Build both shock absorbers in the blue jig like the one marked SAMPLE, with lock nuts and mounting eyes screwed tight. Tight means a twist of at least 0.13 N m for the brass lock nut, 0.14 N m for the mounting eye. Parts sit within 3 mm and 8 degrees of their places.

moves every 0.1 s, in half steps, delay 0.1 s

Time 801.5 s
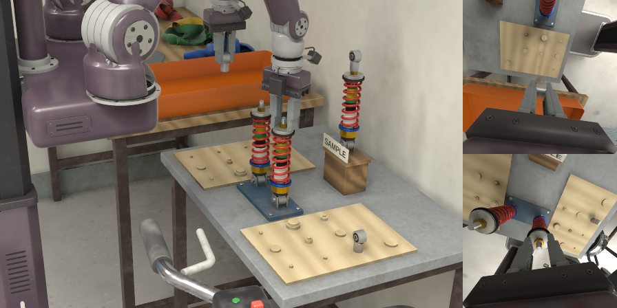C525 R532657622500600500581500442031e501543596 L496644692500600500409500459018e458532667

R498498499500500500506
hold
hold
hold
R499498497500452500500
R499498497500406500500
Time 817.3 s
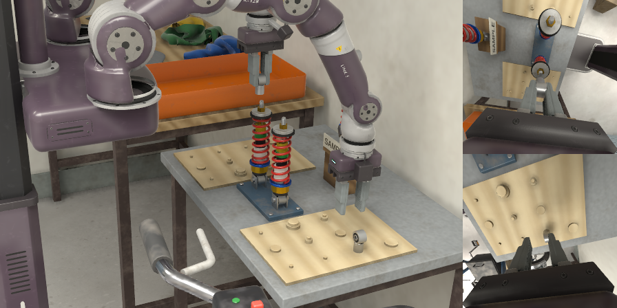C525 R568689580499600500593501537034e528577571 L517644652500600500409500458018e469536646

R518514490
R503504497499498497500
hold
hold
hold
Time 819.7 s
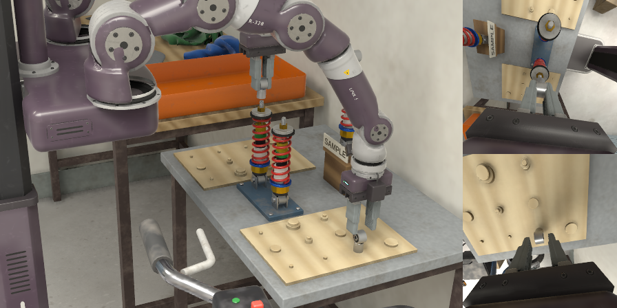C525 R570699578499600500591501541034e529588570 L518646650500600500409500458018e470537645

R497518501499502497466 L497506501
R497504501 L497508501
L497510501
L497510501
L497512501
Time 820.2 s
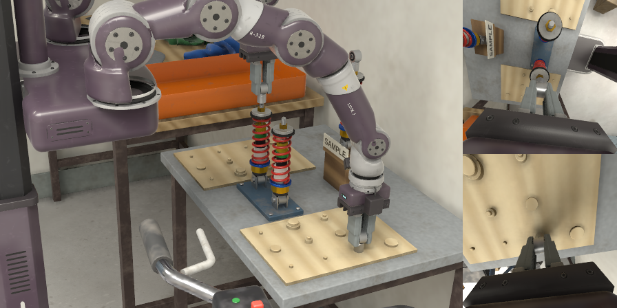C525 R571704578500600500592500540020e529591571 L518649650500600500409500458018e472539645

hold
hold
hold
R496480500 L498504499500548500500
R494460499 L498504499500596500500
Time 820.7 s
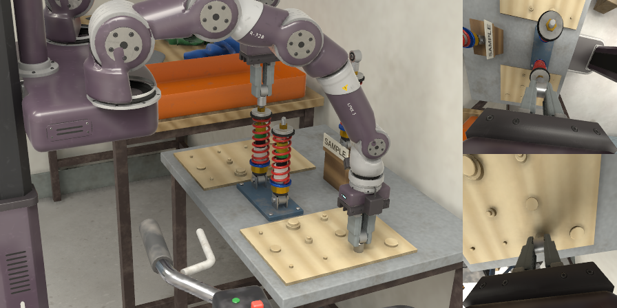C525 R570702578500600500592500540020e529590571 L518650650500600500405500470018e472540645

R485436500 L498504499501616498500
R472418498 L498504499501616498500
R466404498 L498504499501616498500
R462396496 L496504498501616498500
R461396498 L496504498501616498500
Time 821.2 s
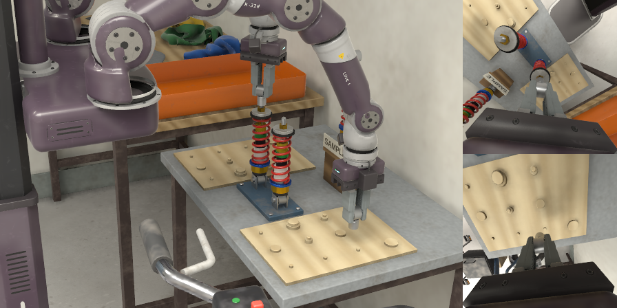C525 R565684578501600500592499540020e525566570 L519650650500600500420500561018e472540645

R461394498 L496504498501618498500
R461394498 L496504498501616498500
R460396497 L495504498501614498500
R461400498 L494504499501616498500
R463404499 L494504499501616498500
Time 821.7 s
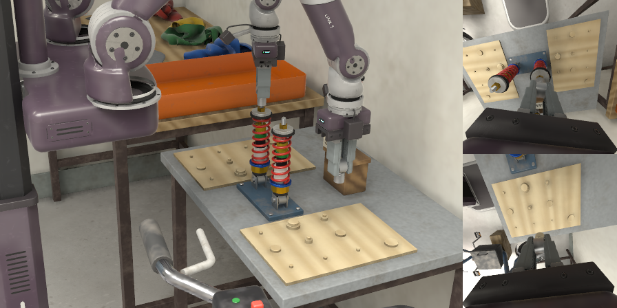C525 R554654577501600500592499540020e512542568 L519650649500600500525500597018e472540645

R471424500 L494504499500616500500
R480448500 L494504499500612500500
R489472500 L493504501500588500500
R496488500 L495504502500556500523
L495504502500528500500
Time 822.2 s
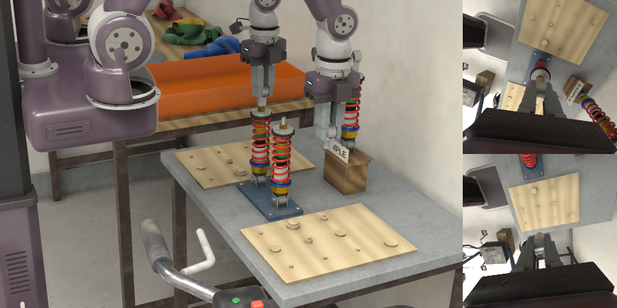C525 R549643576500600500592500540020e505533567 L519650649500600500587500548018e472540645

hold
L497498501501502498500
hold
hold
hold
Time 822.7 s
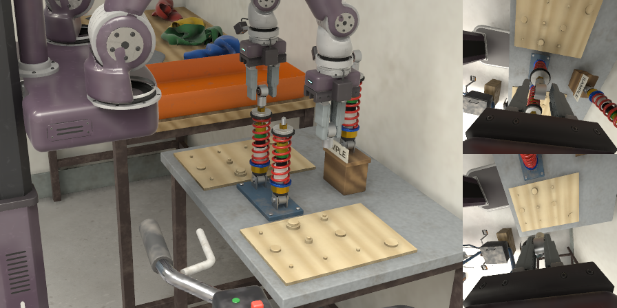C525 R549643577500600500592500540020e505533567 L518650649500600500591500541041e472540645

hold
R499498502500452500500 L497500501500452500500
R497498501500404500500 L497498501500406500500
R497498501500386500500 L497498501500388500500
R497498501502386501500 L498498499498384499500
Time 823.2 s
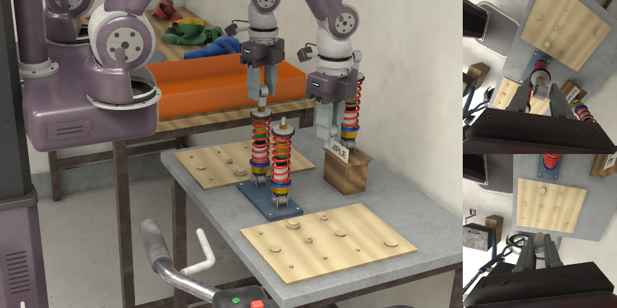C525 R549643577500600500548500588020e505533567 L518650649500600500547500588041e472540645

R497498501502386501500 L498498499498384499500
R498496499500384500500 L497498501500384500500
R498496499501384498500 L497498501500386500500
R498498499501386498500 L497498501498386499500
R496498500500384500500 L497498501498384499500
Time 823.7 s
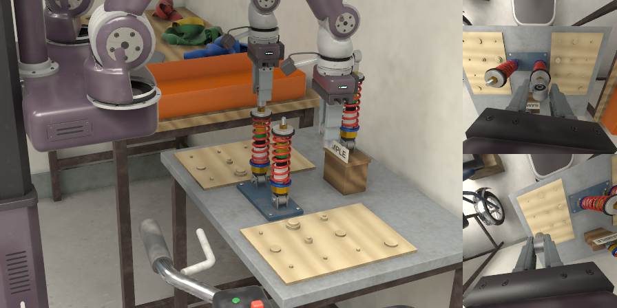C525 R549643577500600501456499590020e505533567 L519650649500600500455500589041e472540645

R496498500500384500500 L497498501500384500500
R497498501500384500500 L497498501500386500500
R498498499501384498500 L498498499498384499500
R498496499501386498500 L497498501498386499500
R498496499501390498500 L497498501500390500500
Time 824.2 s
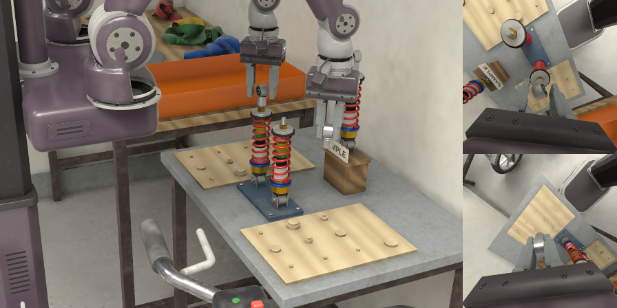C525 R549643577500600500400500504020e505533567 L519650649500600500400500503041e472540645

R497498501500414500500 L497498501500416500500
R497498501500444500500 L498498499500444500460
R497498501500472500500 L497498501500472500500
hold
hold
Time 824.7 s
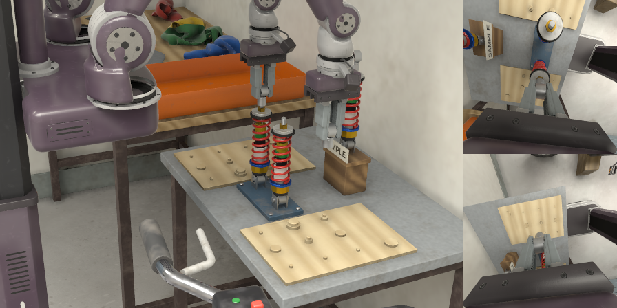C525 R549643577499600500409499459020e505533567 L519650649500600500409500458020e472540645

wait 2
L497498501500548500500
L497498501500594500500
L497498501500614500500
L497498501500614500500
L497498501501614498500
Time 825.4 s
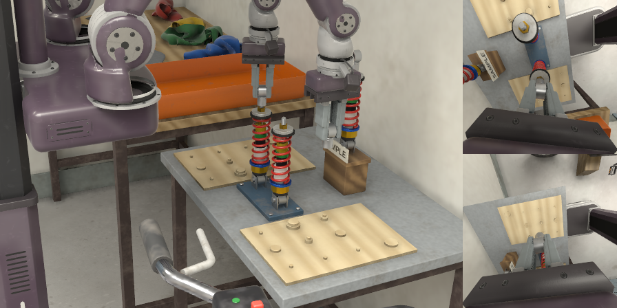C525 R549643577499600500409499459020e505533567 L519650649500600500403500523020e472540645

L497498501501614498500
L497498501500614500500
L497498501500614500500
L497498501500616500500
L497498501500614500500
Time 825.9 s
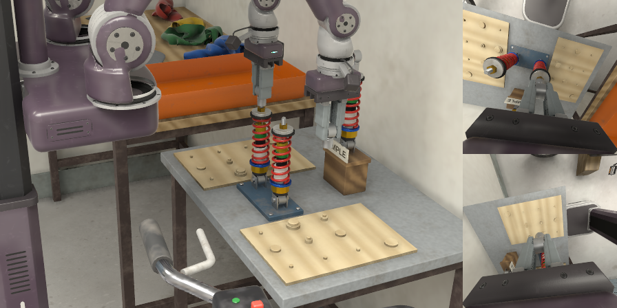C525 R549643577499600500409499459020e505533567 L519650649500600500483500599020e472540645

L497498501501614498500
L497498501501614498500
L497498501502614501500
L497498501502616501500
L497498501501614498500
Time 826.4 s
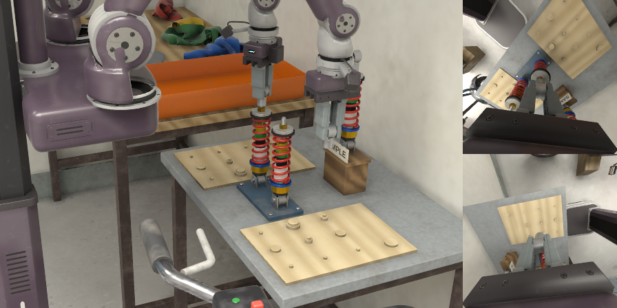C525 R549643577499600500409499459020e505533567 L519650649499600500571501571020e473540645

L497498501501614498500
L497498501501616498500
L497498501501614498500
L497498501501612498500
L497498501501614498500
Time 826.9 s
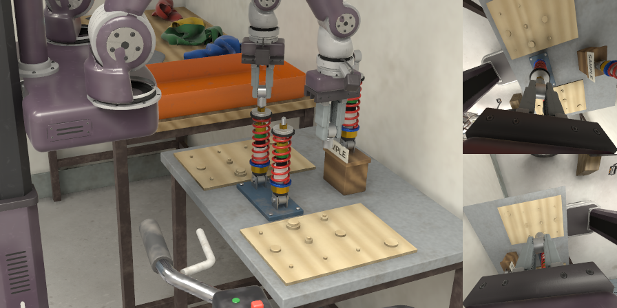C525 R549643577499600500409499459020e505533567 L519650649499600500596500474020e473540645

L497498501501616498500
L497498501501610498500
L497498501501584498500
L497498501500554500521
L497498501500528500500
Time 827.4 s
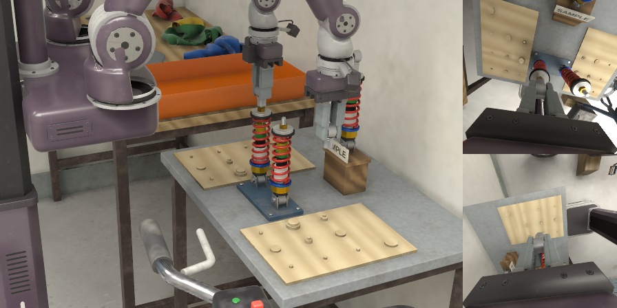C525 R549643577499600500409499459020e505533567 L519650649500600500535500406020e473540645

hold
hold
hold
hold
hold
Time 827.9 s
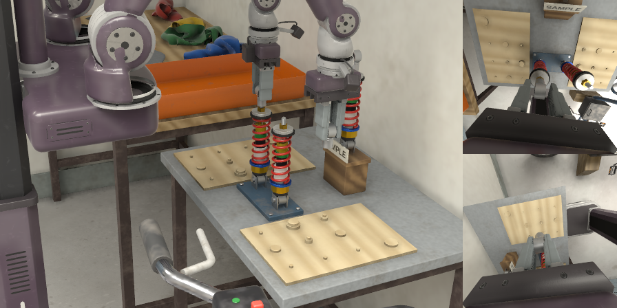C525 R549643577499600500409499459020e505533567 L519650649500600500531500405041e473540645

hold
L498498499500454500500
R498496499501498498500 L498498499500408500500
L496500500500390500500
R497498501500500500500 L496500500498390499500
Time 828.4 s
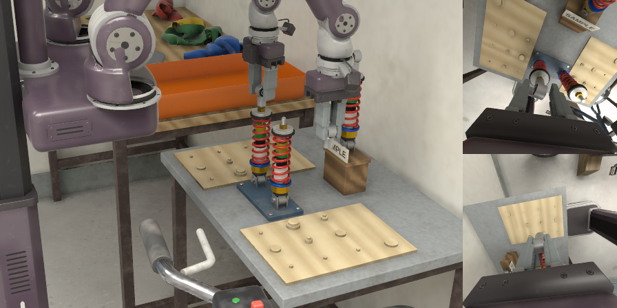C525 R549643577500600500409500458020e505533567 L518650649500600500575500434041e473540645

R497498501 L497498501498388499500
L499498502500388500500
L498498499500388500500
L498498499500388500500
L497498501500388500500
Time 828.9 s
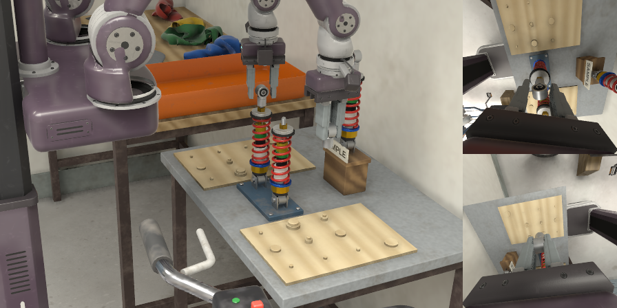C525 R549643577500600500409500458020e505533567 L519650649500600500595500530041e472540645

L497498501500388500500
L498498499498388499500
L498498499498388499500
L496498500499388502500
L496498500499388502500
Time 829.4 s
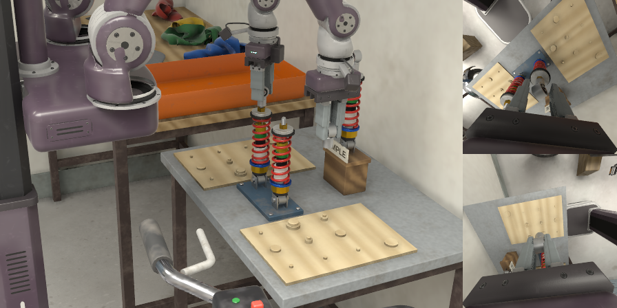C525 R549643577500600500409500458020e505533567 L518650649500600500522500598041e473540645

L497498501500388500500
L499500502498388499500
L498498499498390499500
L498498499500388500500
L497498501500388500500
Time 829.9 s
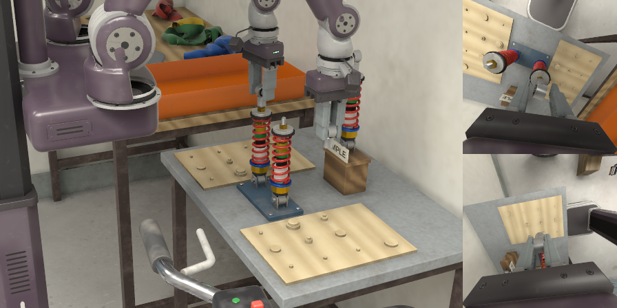C525 R549643577500600500409500458020e505533567 L518650649500600500427500569041e473540645

L497498501500388500500
L497498501500388500500
L498498499500394500500
L498498499501418498500
L498498499501446498460
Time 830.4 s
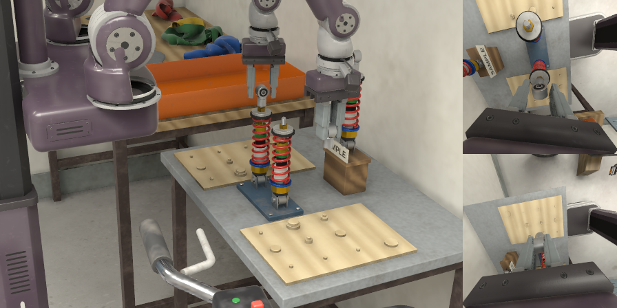C525 R549643577500600500409500458020e505533567 L519650649500600500402500481041e473540645

L497498501498474499500
hold
L497500501500500500500
hold
hold
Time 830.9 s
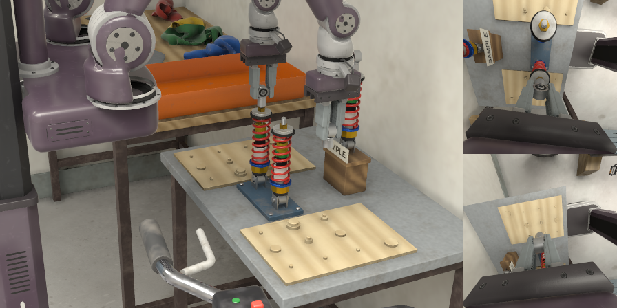C525 R549643577500600500409500458020e505533567 L519650649500600500405500469027e473540645

L497500501500546500500
L497500501500592500500
L497500501500610500500
L497500501501612498500
L497500501501612498500
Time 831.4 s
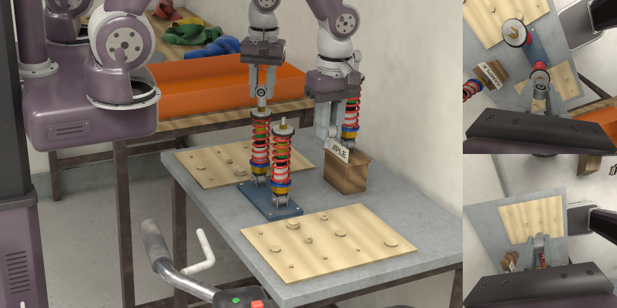C525 R549643577500600500409500458020e505533567 L519650649500600500414500551027e473540645

L497500501500610500500
L497500501500610500500
L497500501501610498500
L497500501503612499500
L497500501502612501500
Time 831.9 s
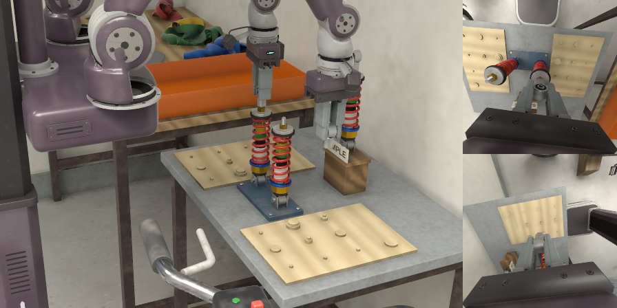C525 R549643577500600500409500458020e505533567 L518650649500600500489500599027e473540645

L497500501500612500500
L497500501500612500500
L497500501503612499500
L497500501501610498500
L498500499500612500500
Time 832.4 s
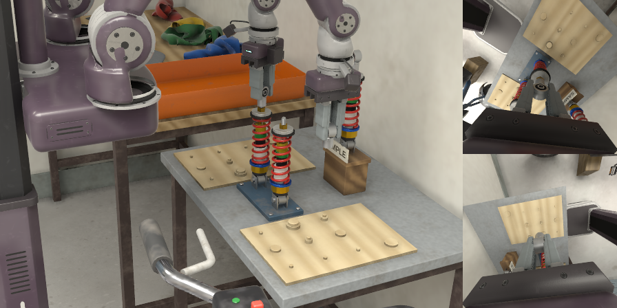C525 R549643577500600500409500458020e505533567 L519650649500600500586500552027e473540645

L498500499501612498500
L498500499501610498500
L498500499501610498500
L497500501501612498500
L496500500501612498500
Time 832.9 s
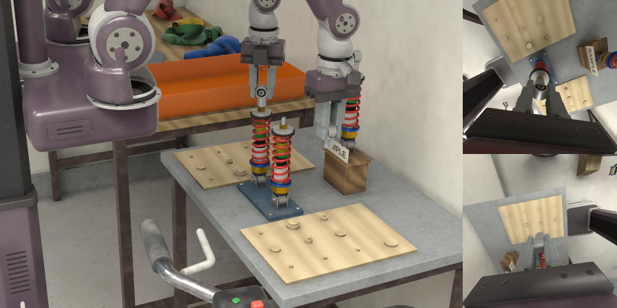C525 R549643577500600500409500458020e505533567 L519651649499600499593500462027e473540645

L496500500501612498500
L496500500501606498500
L496500500501582498500
L496498500501556498514
L496498500500528500500
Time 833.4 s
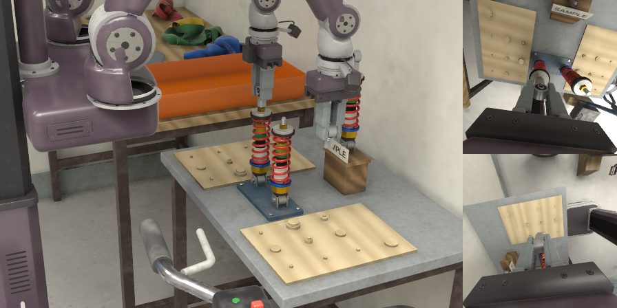C525 R549643577500600500409500458020e505533567 L518651649500600500535500406042e473540645

hold
hold
hold
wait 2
L498498499500454500500
L498500499500408500500
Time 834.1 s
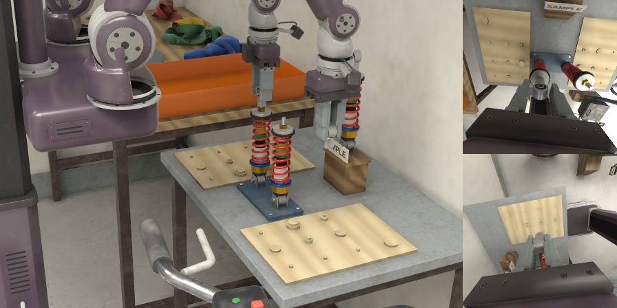C525 R549643577500600500409500458020e505533567 L518651649499600500543500410041e473540645

L497500501500390500500
L497498501500388500500
L497498501500388500500
L498498499500388500500
L498498499500388500500
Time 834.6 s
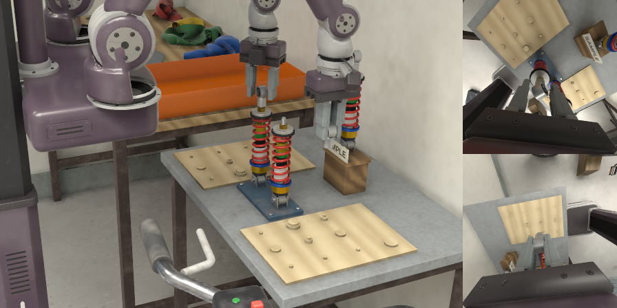C525 R549643577500600500409500458020e505533567 L518651649500600500598500480041e473540645

L497498501500388500500
L497498501500388500500
L497498501500390500500
L498498499500390500500
L498498499500390500500
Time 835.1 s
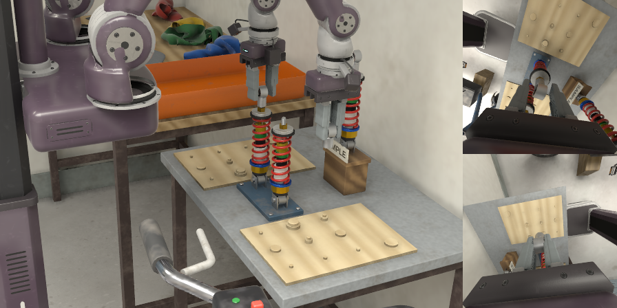C525 R549643577500600500409500458020e505533567 L519651649500600500559500581041e473540645

L497498501498388499500
L497498501498388499500
L497500501500388500500
L498500499500388500500
L498498499498388499500
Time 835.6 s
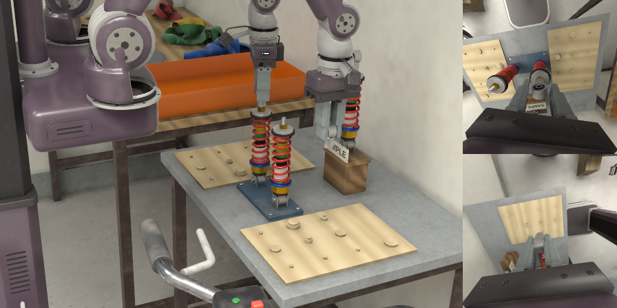C525 R549643577500600500409500458020e505533567 L519651649500600500470500595041e473540645

L497498501498388499500
L496498500500388500500
L496498500500388500500
L498498499498388499500
L497498501498394499500
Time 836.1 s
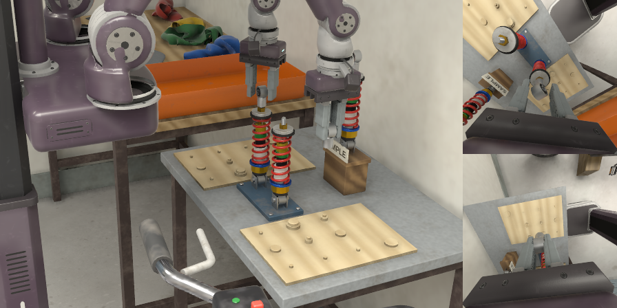C525 R549643577500600500409500458020e505533567 L518651649500600500403500523041e473540645

L497498501500418500500
L497498501500446500460
L498498499500472500500
hold
hold
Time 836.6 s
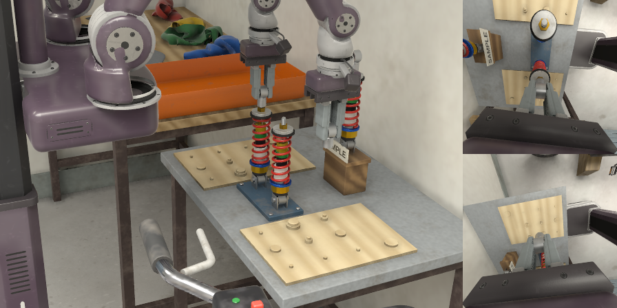C525 R549643577500600500409500458020e505533567 L519651649500600500405500468020e473540645

hold
hold
L497498501500546500500
L497498501500592500500
L497498501500612500500
L497498501500612500500
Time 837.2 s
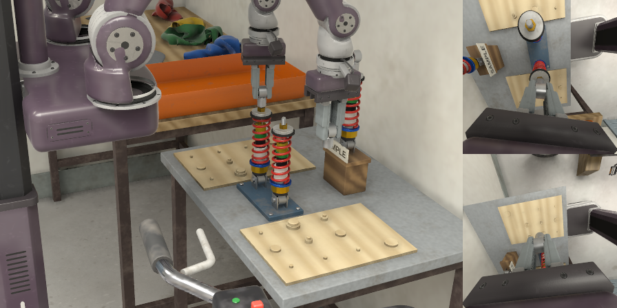C525 R549643577500600500409500458020e505533567 L519651649500600500402500522020e473540645

L496498500500612500500
L496498500500612500500
L496498500500610500500
L496498500501612498500
L496498500501612498500
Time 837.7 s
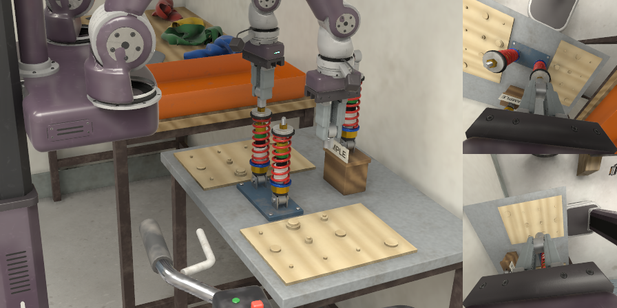C525 R550643577500600500409500458020e505533567 L519651649500600500459500591020e473540645

L496498500500614500500
L496498500502612501500
L496498500502610501500
L497498501502612501500
L497498501501612498500
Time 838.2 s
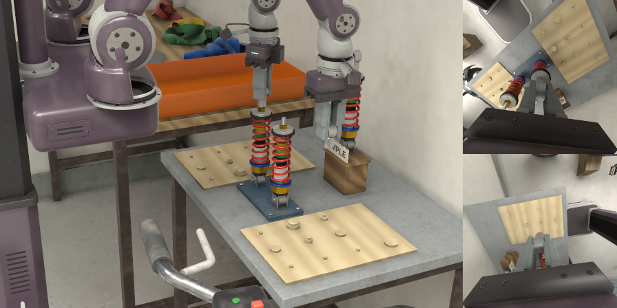C525 R549643577500600500409500458020e505533567 L519651649500600500558500582020e473540645

L497498501501612498500
L497498501503612499500
L497498501503612499500
L497498501501612498500
L497498501501612498500
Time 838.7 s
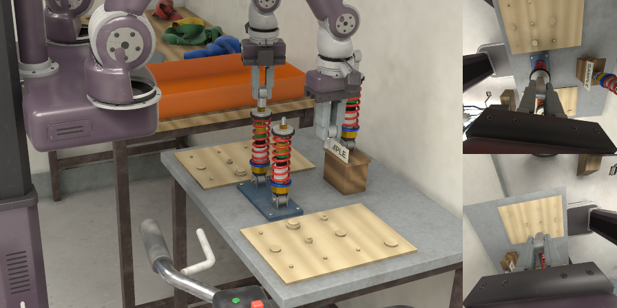C525 R549643577500600500409500458020e505533567 L519651649500600500600500491020e473540645

L497498501501610498500
L497498501501612498500
L497498501501608498500
L497498501501582498500
L497498501501554498521
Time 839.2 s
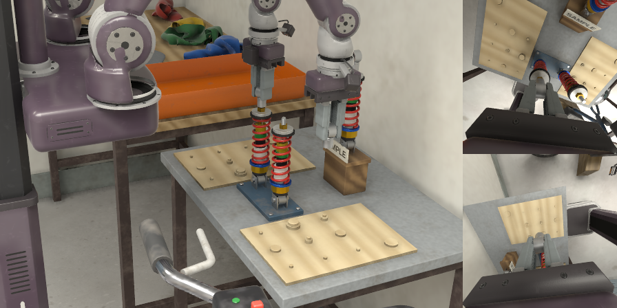C525 R549643577500600500409500458020e505533567 L518651649499600500542500409020e473540645

L497498501500528500500
hold
hold
hold
hold
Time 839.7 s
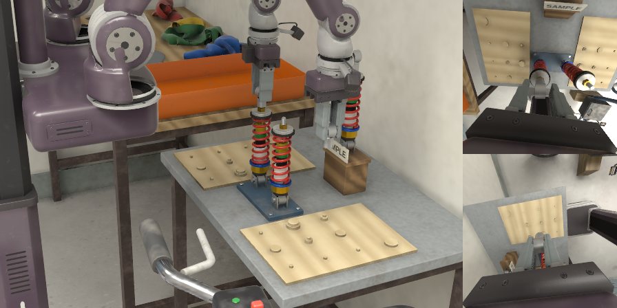C525 R549643577500600500409500458020e505533567 L518651649499600500530500405041e473540645

L498498499501454498500
L498498499501408498500
L497498501498388499500
L497500501498388499500
L497500501500388500500
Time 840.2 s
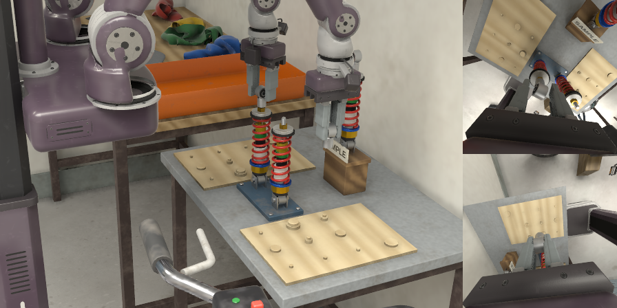C525 R549643577500600500409500458020e505533567 L519651649500600500587500450041e473540645

L496498500499388502500
L498498499500390500500
L498498499500388500500
L497498501500388500500
L497498501498388499500
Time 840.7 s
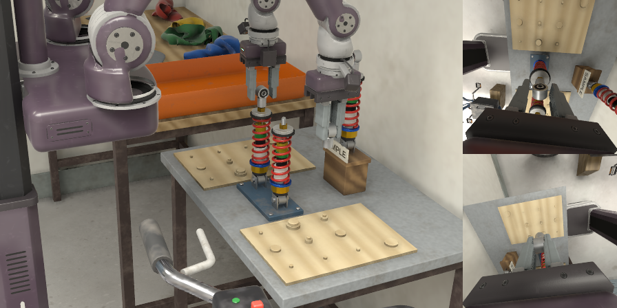C525 R549643577500600500409500458020e505533567 L519651649500600500587500549041e473540645

L497498501498388499500
L497498501500388500500
L498498499500390500500
L498500499498390499500
L496500500498390499500
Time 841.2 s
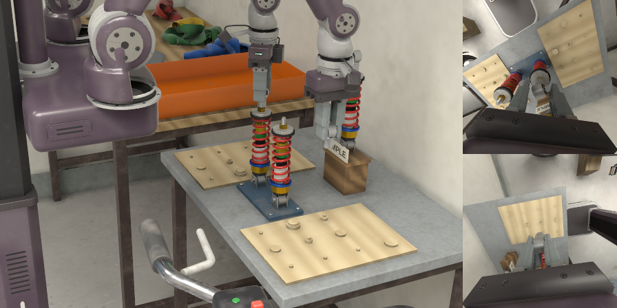C525 R549643577500600500409500458020e505533567 L519651649500600500492500600041e473540645

L496498500499388502500
L498498499499388502500
L498498499500388500500
L497498501501388498500
L497498501498390499500
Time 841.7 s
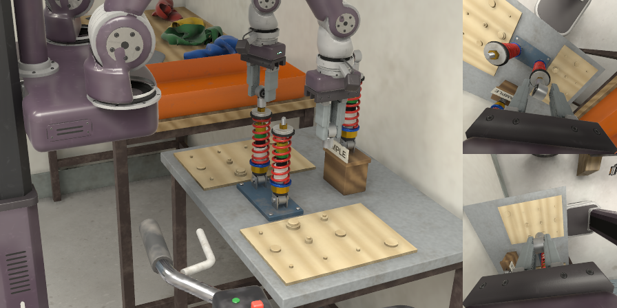C525 R549643577500600500409500458020e505533567 L518651649500600501410500543041e473540645

L497498501498390499500
L497498501500392500500
L498498499500416500500
L498498499500446500460
L497498501501474498500
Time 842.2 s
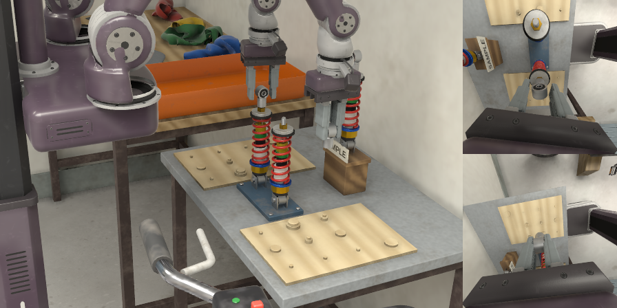C525 R549643577500600500409500458020e505533567 L519651649500600500404500473030e473540645

hold
hold
L497498501500500500500
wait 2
L497498501500546500500
L497498501500592500500
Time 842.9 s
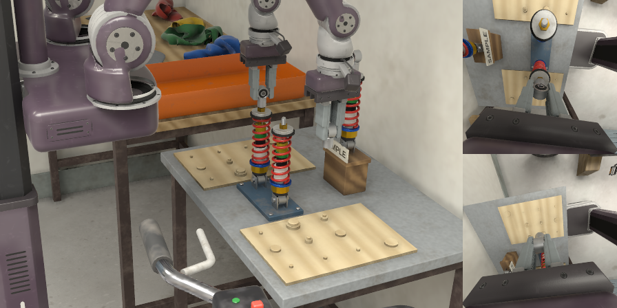C525 R549643577500600500409500458020e505533567 L519651649500600500404500473027e473540645

L497498501500610500500
L497498501500610500500
L497498501500612500500
L496498500500614500500
L496498500500612500500
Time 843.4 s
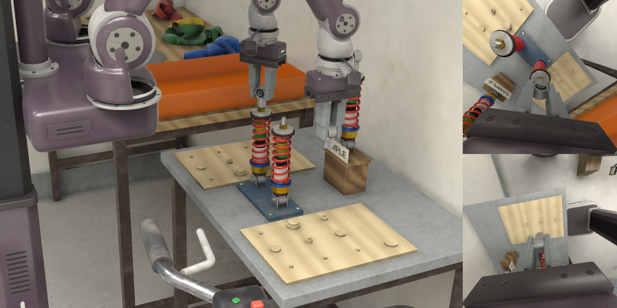C525 R549643577500600500409500458020e505533567 L519651649500600500426500567027e473540645

L496498500500612500500
L496498500501612498500
L496498500501612498500
L496498500500612500500
L497498501502610501500
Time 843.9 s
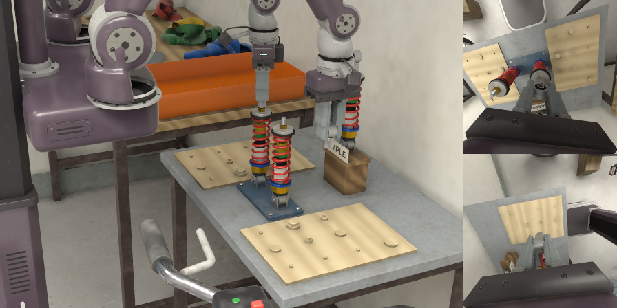C525 R549643577500600500409500458020e505533567 L519651649500600500520500598027e473540645

L497498501502612501500
L497498501500612500500
L497498501501610498500
L497498501501612498500
L497498501501612498500
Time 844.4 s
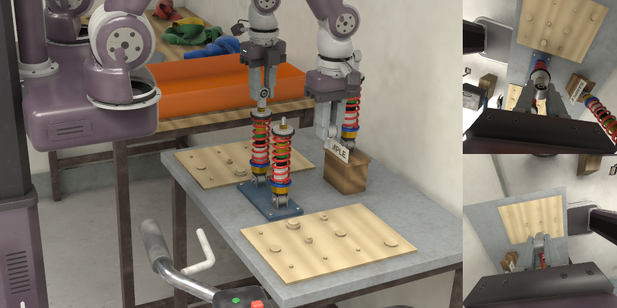C525 R549643577500600500409500458020e505533567 L519651649500600499595500533027e473540645

L497498501501612498500
L497498501501612498500
L497498501501612498500
L497498501501612498500
L497498501501608498500
